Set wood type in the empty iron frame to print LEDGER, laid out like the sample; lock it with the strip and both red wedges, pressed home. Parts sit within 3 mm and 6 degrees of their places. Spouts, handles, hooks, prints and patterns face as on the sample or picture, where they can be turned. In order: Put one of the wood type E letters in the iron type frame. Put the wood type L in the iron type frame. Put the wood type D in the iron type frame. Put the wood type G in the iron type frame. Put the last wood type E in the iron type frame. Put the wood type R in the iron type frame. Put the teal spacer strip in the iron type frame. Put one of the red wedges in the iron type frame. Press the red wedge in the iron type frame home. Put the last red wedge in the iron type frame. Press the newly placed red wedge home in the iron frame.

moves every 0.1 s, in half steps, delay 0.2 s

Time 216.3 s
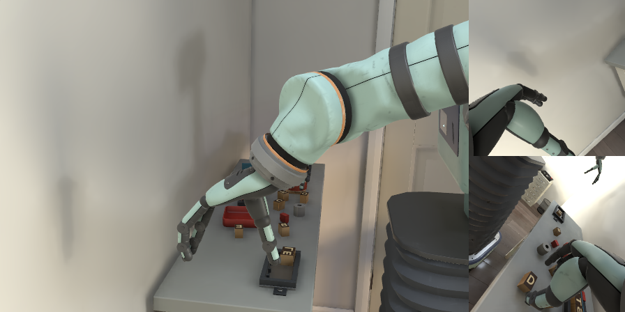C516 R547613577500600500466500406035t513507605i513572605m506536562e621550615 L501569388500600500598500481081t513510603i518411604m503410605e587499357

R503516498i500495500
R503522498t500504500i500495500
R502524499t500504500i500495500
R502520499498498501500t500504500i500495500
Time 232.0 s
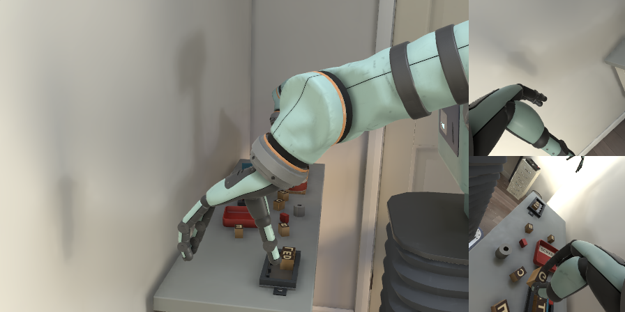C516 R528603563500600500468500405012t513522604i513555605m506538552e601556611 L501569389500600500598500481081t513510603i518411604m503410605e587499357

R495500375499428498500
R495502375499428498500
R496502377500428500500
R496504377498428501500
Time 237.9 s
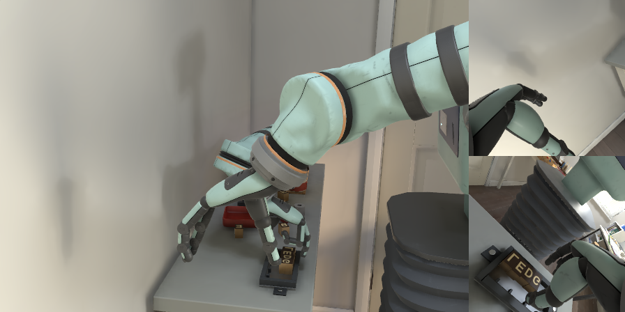C516 R525612483499600500596501473034t513507604i513572605m506536562e548562544 L501569388500600500598500481081t513510603i518411604m503410605e588499357

R464484575500564500500
R464488575500566500500
R466492574499566498500
R465496577499566498500
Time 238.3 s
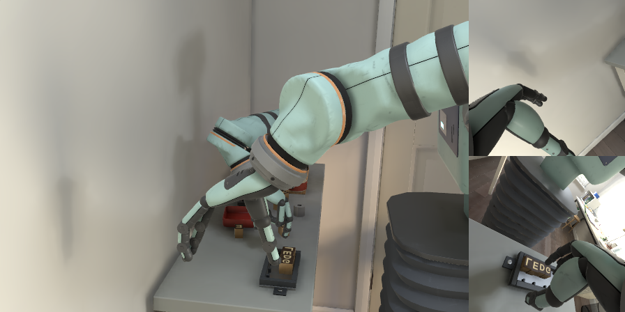C516 R517609498499600500574501432034t513507604i513572605m506536562e552563563 L501569388500600500598500481081t513510603i518411604m503410605e588499357

R465500577500566500500
R467506573501562502500
R470510566500556500500
R476514550500544500500
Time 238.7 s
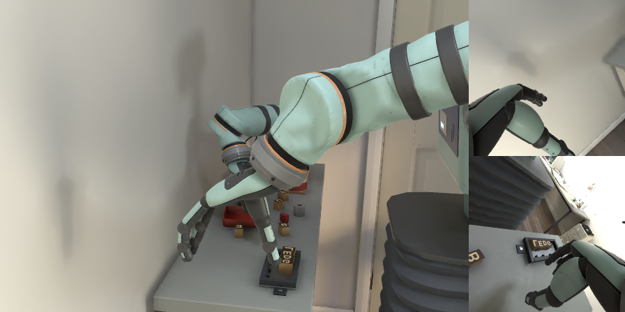C516 R510608512500600500537500407034t513507604i513572605m506536562e557564574 L501569388500600500598500481081t513510603i518411604m503410605e588499357

R489518530501526502500
R495514513501512502500
R501506504
hold
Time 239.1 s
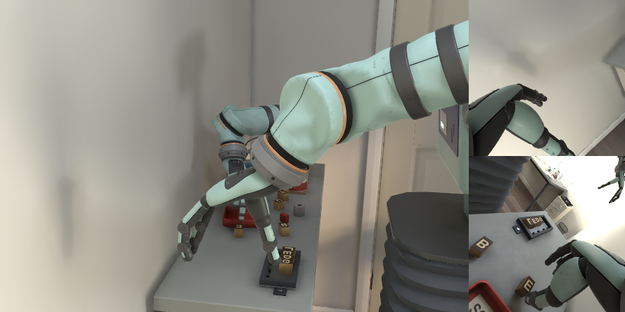C516 R504612523500600501504501400034t513507604i513572605m506536562e563566582 L501569388500600500598500481081t513510603i518411604m503410605e588499357

hold
hold
R501506502498500501500t500505500i500494500
R501518502
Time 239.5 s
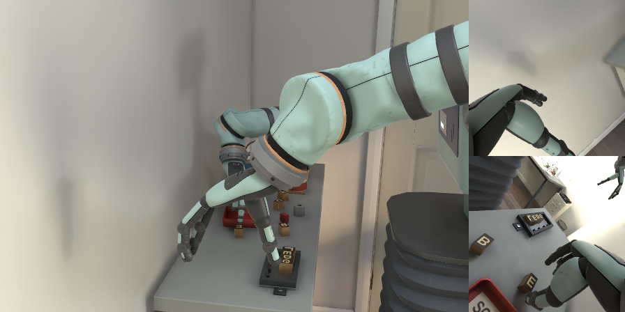C516 R504613523500600501503501400034t513507604i513572605m506536562e563566582 L501569388500600500598500481081t513510603i518411604m503410605e588499357

R501524502i500494500
R501524502t500504500i500495500
R503520501t500504500i500495500
R503514501t500504500i500496500
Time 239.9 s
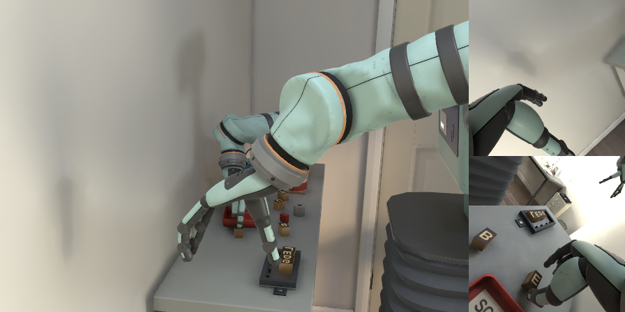C516 R504618523500600500503500400027t513512604i513566605m506536562e564568581 L501569388500600500598500481081t513510603i518411604m503410605e588499357

R501508502t500504500i500496500
R501502502t500504500i500496500
R503500501t500504500i500496500
Rt500504500i500496500
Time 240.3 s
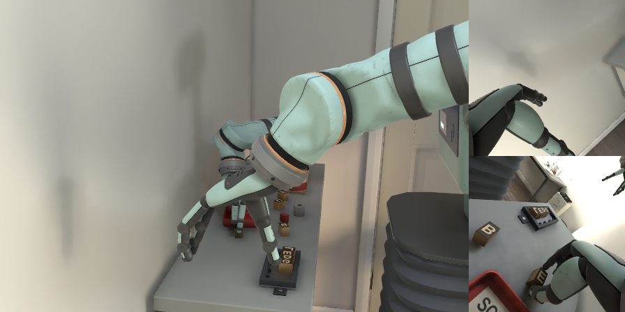C516 R503621523500600500503500400018t513517604i513560605m506536562e564570579 L501569388500600500598500481081t513510603i518411604m503410605e588499357

Rt499504500i499496500
Rt499504500i499496500
Rt500501500i500499500
Rt501506498i502494498m500500499
R502494503t501511497i502489497m500500497
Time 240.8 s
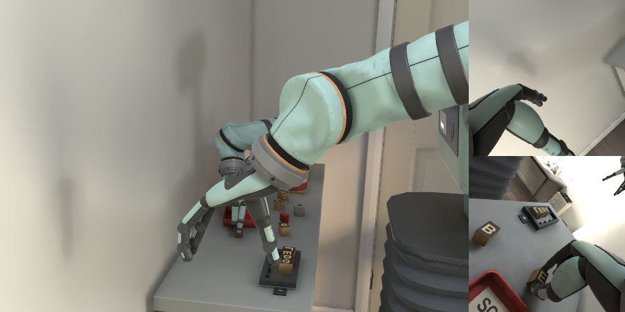C516 R503621523500600500503500400013t513520605i512556606m506536562e564570579 L501569388500600500598500481081t513510603i518411604m503410605e588499357

R501484502t501513496i502487496
R503470498500498500500t501513497m500500497
R508450490500490500500m500500497
R514438474500480500500
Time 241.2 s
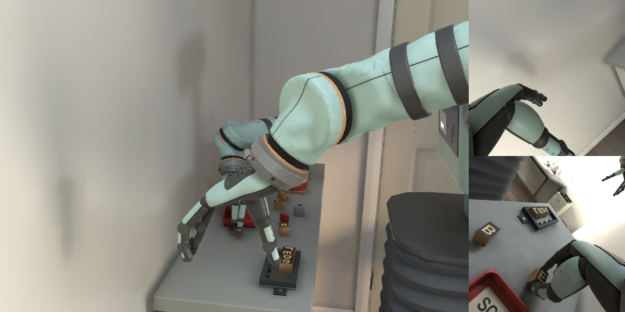C516 R503619523500600500504500400011t513522604i513555605m506536559e564569580 L501569388500600500598500481081t513510603i518411604m503410605e588499357

R524448450500460500500m500500497
R534466429500442500500
R537480419499434498500
R537486416499434498500m500501498
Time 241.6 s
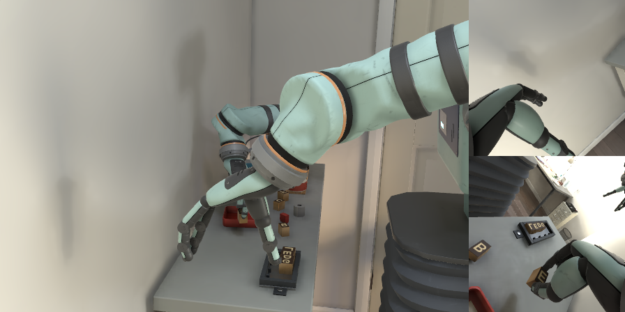C516 R506609517499600500520500402011t513522604i513555605m506536556e560564578 L501569388500600500598500481081t513510603i518411604m503410605e588499357

R536492415500434500500
R537496416500432500500
R540500417500432500500
R539504418500434500500
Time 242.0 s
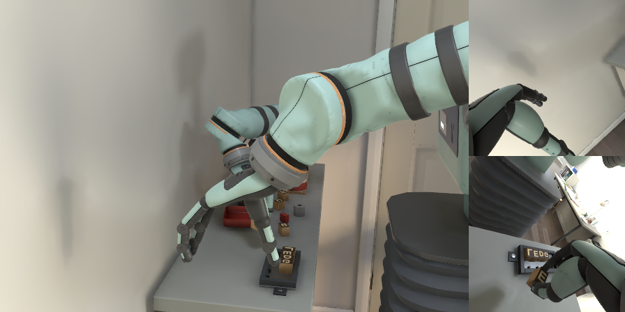C516 R514606499500600500565500424012t513522604i513555605m506537554e551562562 L501569388500600500598500481081t513510603i518411604m503410605e588499357

R533508424500440500500
R531514435500448500500
R521520459501466502500
R512520482501484502500
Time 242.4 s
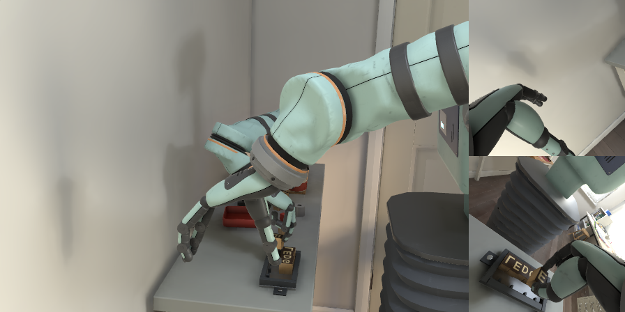C516 R523609479500600500595500470012t513522604i513555605m506537554e547559535 L501569388500600500598500481081t513510603i518411604m503410605e588499357

R505512497
R503502501498500501500
hold
hold
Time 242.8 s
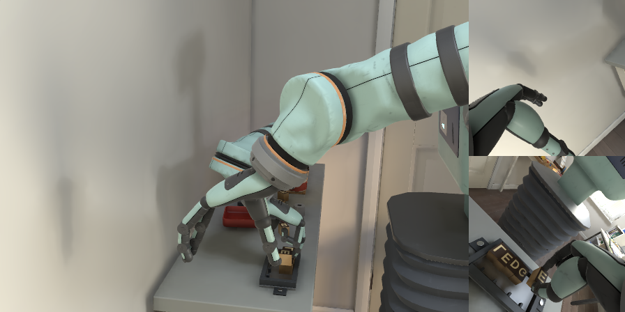C516 R525613475500600501598500482012t513522604i513555605m506537554e548560531 L501569388500600500598500481081t513510603i518411604m503410605e588499357

R501504502
R502512503498502501500
R505514504
R505512504
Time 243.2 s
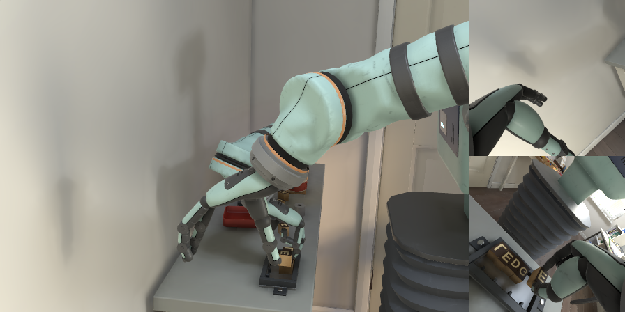C516 R525613475500600500598500481012t513522604i513555605m506537554e548561531 L501569388500600500598500481081t513510603i518411604m503410605e588499357

R502508503
R504508502
R504510502
R504512502
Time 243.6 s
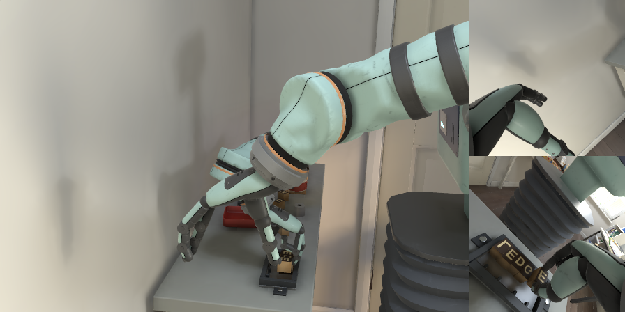C516 R525616475500600499598500481012t513522604i513555605m506537554e549563531 L501569388500600500598500481081t513510603i518411604m503410605e588499357

R504510502
R504506502
R504502502
R504498502
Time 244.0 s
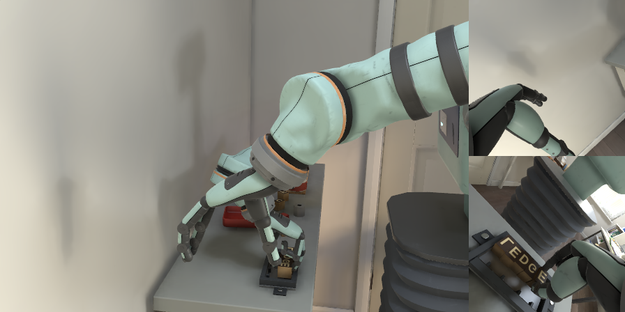C516 R526620475500600499598500481012t513522604i513555605m506537554e550565530 L501569388500600500598500481081t513510603i518411604m503410605e588499357

hold
hold
Rt502513497m500501499
hold
R502498503
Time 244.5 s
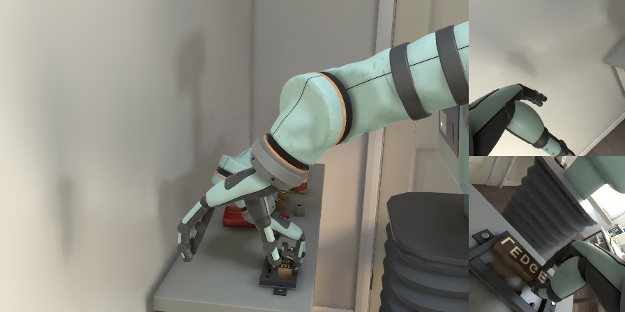C516 R526620475500600499598500481012t513521604i513555605m506538553e550565531 L501569388500600500598500481081t513510603i518411604m503410605e588499357

hold
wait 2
Rt501506499i501494499
Rt500499500i500499500
Ri500501500
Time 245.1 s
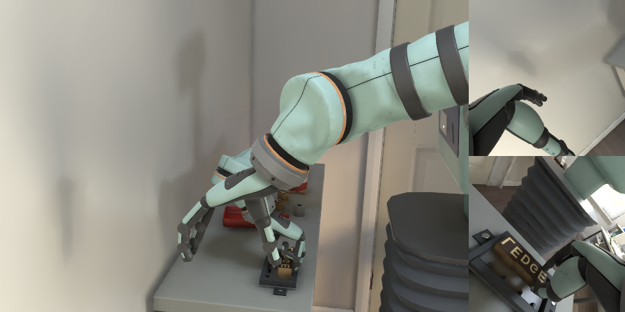C516 R526620475500600499598500481013t514521604i513555605m506538553e550565531 L501569388500600500598500481081t513510603i518411604m503410605e588499357

Rt500499500i500502500
Rt500499500i500503500
Rt500498500i500503500
R504496502t500491500i500511500m500499504
R504492502t500488500i500518500m500498506
R503478501t499490500i499514500m500498506
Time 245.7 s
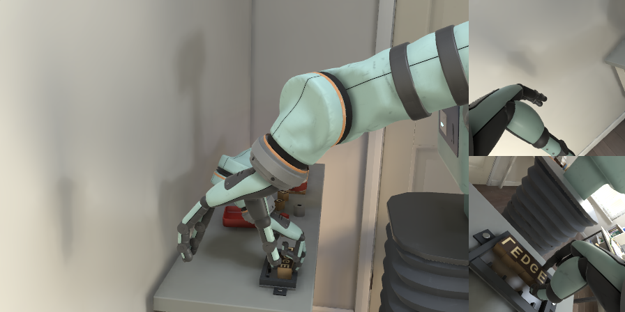C516 R526620475499600500598500481020t514516605i513560605m506538554e550565531 L501569388500600500598500481081t513510603i518411604m503410605e588499357

R503466505500502500500t499495500i499506500m500500505
R506460523500516500500i500499500m500500504
R508462543500532500500
R511470570499550498500i500499500
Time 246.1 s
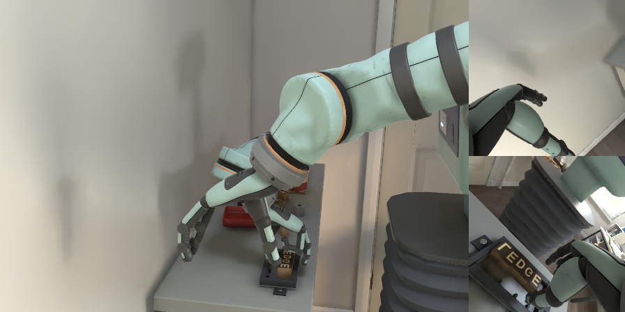C516 R526615476499600500598501478035t513507605i512573605m506536560e549563533 L501569388500600500598500481081t513510603i518411604m503410605e588499357

R514478592499564498500
R517484600499570498500
R517486600499574498500
R517486600499574498500
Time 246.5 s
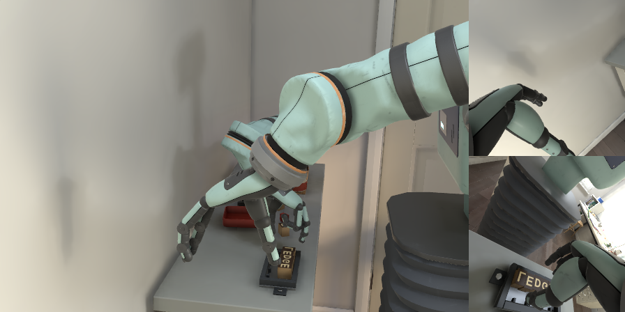C516 R528609495499600500577501436034t513507605i513572605m506536562e554566565 L501569388500600500598500481081t513510603i518411604m503410605e588499357

R516488598499572498500e586510608
R514490599499572498500e593506597
R515490601499572498500e597496589
R515490601500572500500e599484578
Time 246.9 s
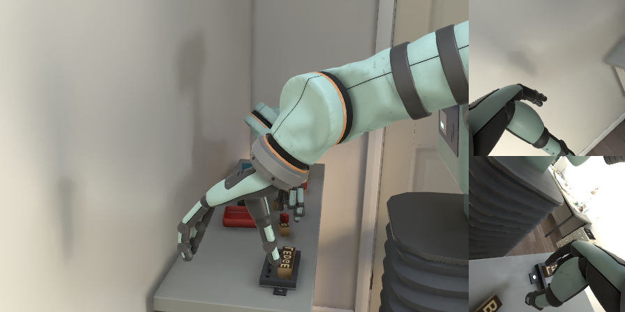C516 R531607517499600499530500405034t513507605i513572605m506536562e572568590 L501569388500600500598500481081t513510603i518411604m503410605e588499357

R516492598502572499500e601478567
R516492598499572498500
R516494598499572498500
R514494599500572500500
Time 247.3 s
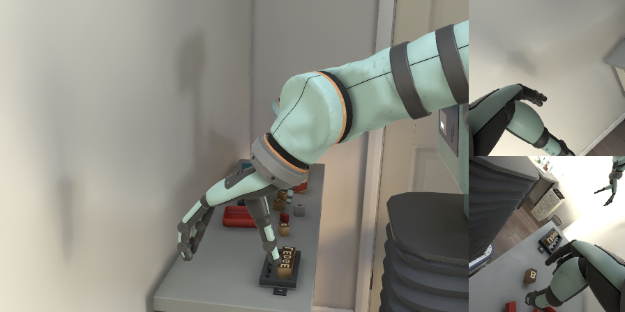C516 R533605536499600500482500402034t513507605i513572605m506536562e589565603 L501569388500600500598500481081t513510603i518411604m503410605e588499357

R516496598500572500500
R516496598500572500500
R516496598502572499500
R516496598502572499500e562452509
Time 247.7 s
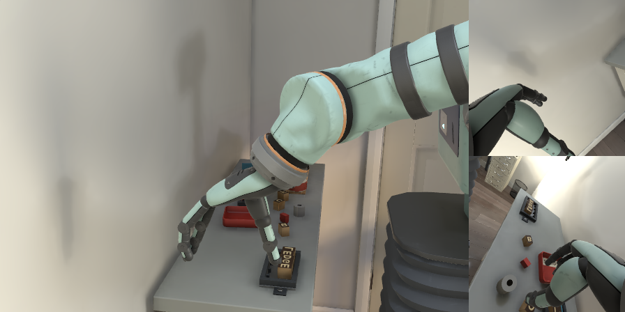C516 R535605558500600499432499426034t513507605i513572605m506536562e610555613 L501569388500600500598500481081t513510603i518411604m503410605e587499357

R514498599500574500500
R514500599500574500500
R516500598502572499500
R516500598502574499500
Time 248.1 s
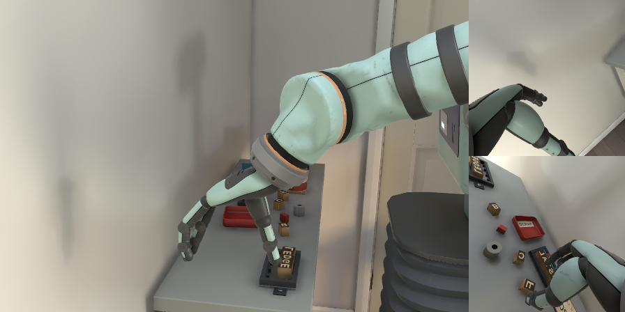C516 R538604583500600499402500480034t513507605i513572605m506536562e626541616 L501569388500600500598500481081t513510603i518411604m503410605e587499357

R514502599503574501500e522502497
R514502599503574501500e515512497
R515504601502574499500e506516498
R515504601502574499500e499524498
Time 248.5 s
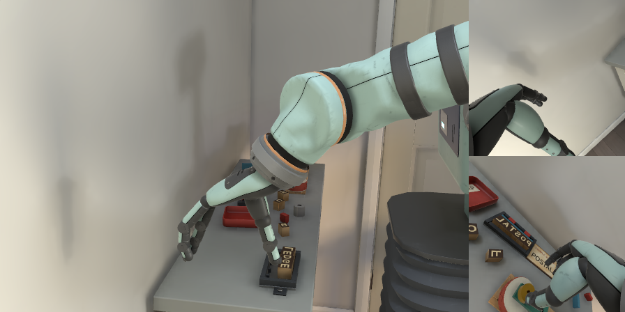C516 R540605602500600499404500528034t513507605i512572605m506536562e631539615 L501569388500600500598500481081t513510603i518411604m503410605e587499357

R517506600502576499500e490526500
R517506600502576499500e483530500
R516508598502574499500
R516508598502574499500
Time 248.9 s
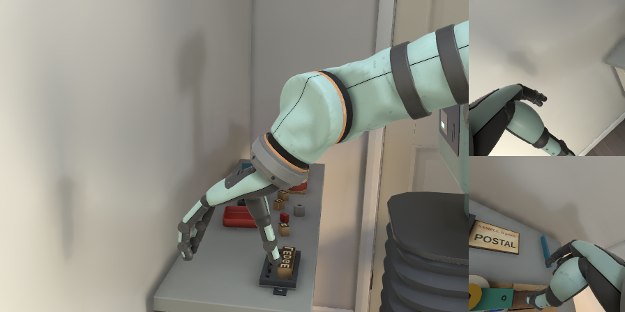C516 R543606626499600499439500579034t513507605i512572605m506536562e630544615 L501569389500600500598500481081t513510603i518411604m503410605e587499357

R515510596502574499500
R515514589502570499500
R514518578501560497500
R509522552499542498500
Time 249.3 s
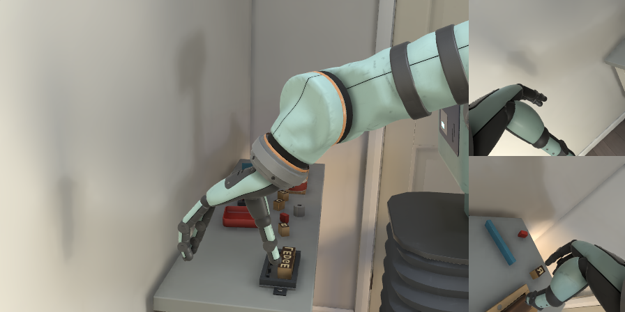C516 R545608648499600500490500599034t513507605i512572605m506536562e622551614 L501569389500600500598500481081t513510603i518411604m503410605e587499357

R505524528502524499500
R504516509502510499500
hold
hold
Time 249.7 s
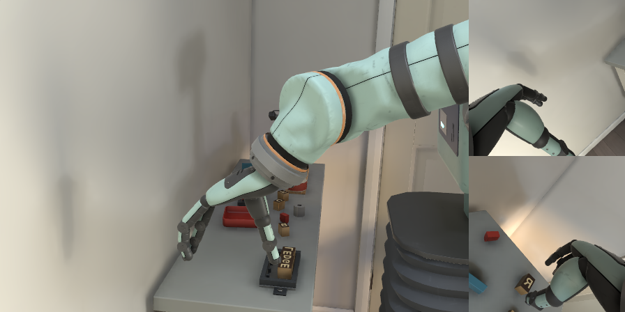C516 R546613656500600500511500599034t513507605i513572605m506536562e616556613 L501569389500600500598500481081t513510603i518411604m503410605e587499357

hold
hold
hold
R499498498
R499496496
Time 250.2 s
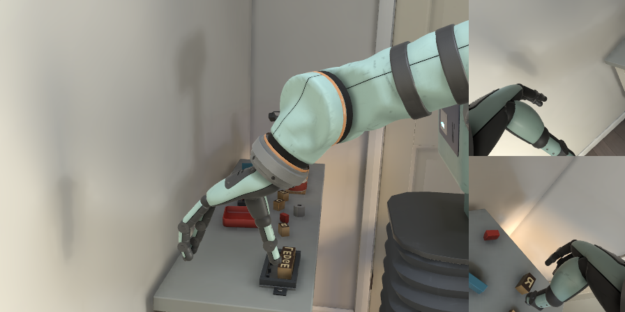C516 R546613656500600500511500599034t513507605i513572605m506536562e616557613 L501569389500600500598500481081t513510603i518411604m503410605e587499357

R501496497
hold
hold
R502506499t500502500i500497500
R501516497t500504500i500494500
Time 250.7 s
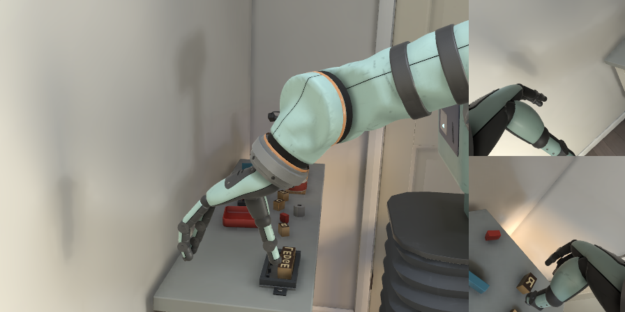C516 R546613656500600500511500599034t513507605i512572605m506536562e616557613 L501569389500600500598500481081t513510603i518411604m503410605e587499357

R501524497t500504500
R501526497t500504500i500495500
R502520499t500504500i500495500
R502512499500502500500t500504500i500495500
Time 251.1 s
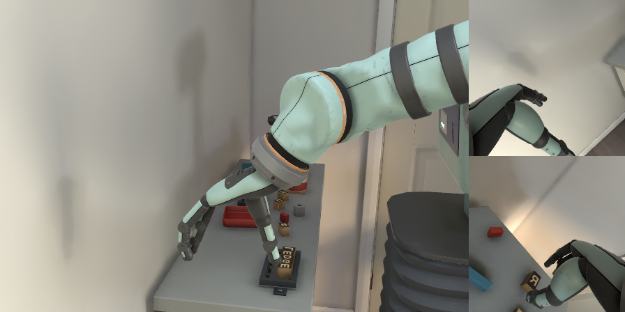C516 R546617655500600500511500599029t513510605i513567605m506536562e615559612 L501569389500600500598500481081t513510603i518411604m503410605e587499357

R502506499t500504500i500495500
R502504499t500504500i500495500
Rt500504500i500495500
Rt500505500i500495500
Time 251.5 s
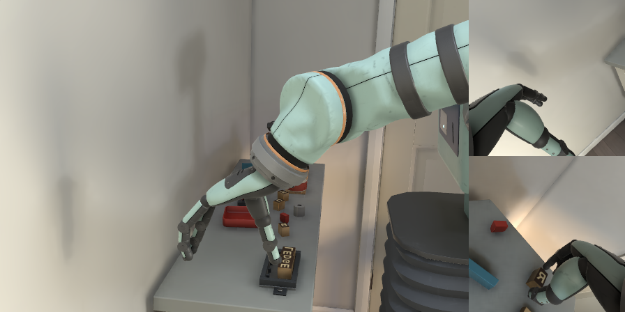C516 R546621655500600500512500599022t513514605i513561605m506536562e614561611 L501569389500600500598500481081t513510603i518411604m503410605e587499357

Rt500505500i500495500
Rt499505500i500495500
Rt500502499i501498499
Rt500507498i501493498m500500499
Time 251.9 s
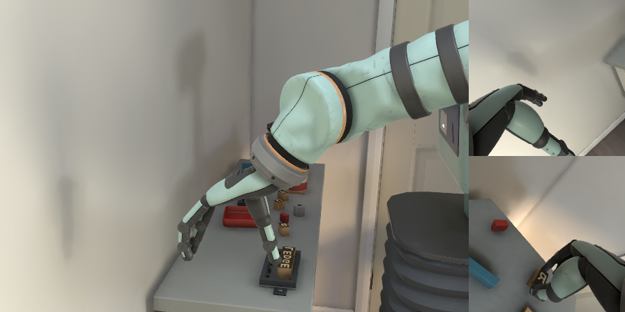C516 R546621655500600500512500599014t513519605i512555605m506536562e614561611 L501569389500600500598500481081t513510603i518411604m503410605e587499357

Rt501512497i502489496m500500497
Rt501514497i502487496e500528490
R502496499m500500497e501556477
Rm500500497e497568468
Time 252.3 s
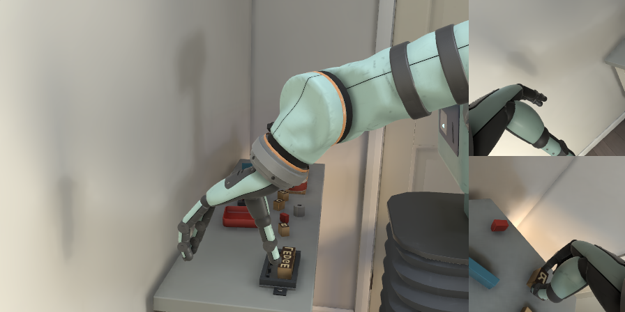C516 R546621655500600500512500599012t513520604i513554605m506536560e614563611 L501569389500600500598500481081t513510603i518411604m503410605e587499357

Re490568461
Rm500500497e482566456
Re476562454
Re470558453
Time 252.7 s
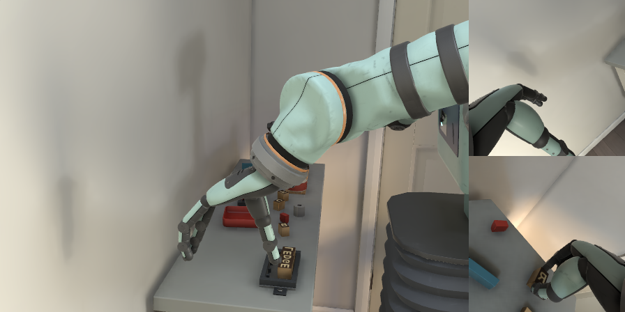C516 R546621655500600499512501599012t513521604i513554605m506536557e613578603 L501569389500600500598500481081t513510603i518411604m503410605e587499357

Rt502513497m500500498e465550452
R502494499e464540454
R502482499e475520474
R501466497m500501499
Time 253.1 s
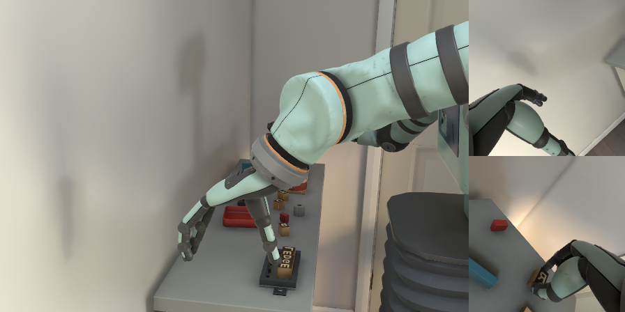C516 R546621655500600499512501599012t513521604i513554605m506536554e606589592 L501569389500600500598500481081t513510603i518411604m503410605e587499357

R500446486502496499500
R496434466500492500500
R489440435500486500500
R486452408500478500500
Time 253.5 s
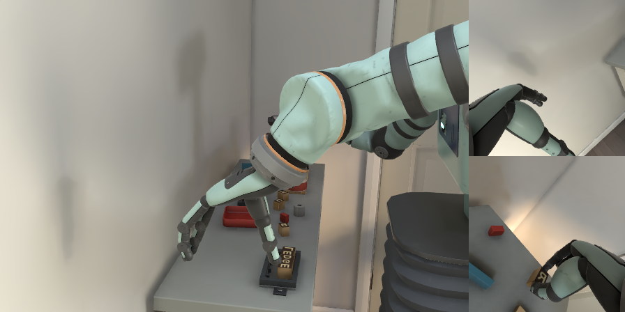C516 R546614654500600500511500599012t513521604i513554605m506537553e604590591 L501569389500600500598500481081t513510603i518411604m503410605e587499357

R485466389500474500500e496538447
R485478382500474500500e495536443
R484488380499472498500e494536438
R483496379497472499500e494532434
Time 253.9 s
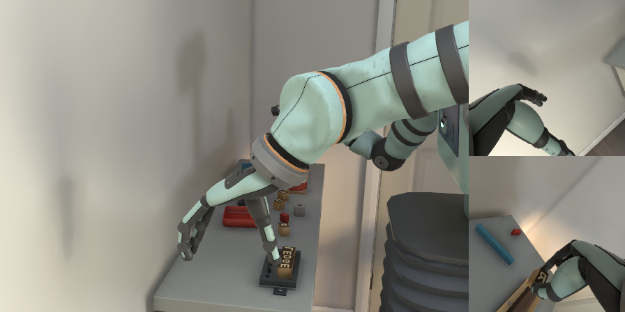C516 R544604636499600500496500600012t513521604i513554605m506537553e603596582 L501569388500600500598500481081t513510603i518411604m503410605e587499357

R481498380497472499500e495530433
R483500379499470498500e497526435
R483500379499470498500e499522442
R483498379497472499500e499516445
